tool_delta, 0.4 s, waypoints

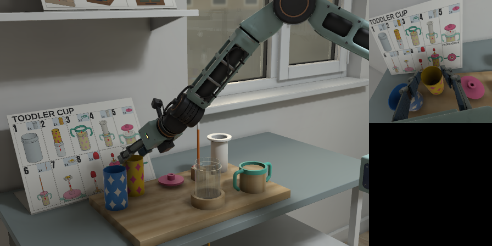R -156 412 1207, -57 60 56, 70 0 71, 64. Camera 1362, 0 25 97, 100 2 0

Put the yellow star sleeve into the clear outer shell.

R515501488499499501498
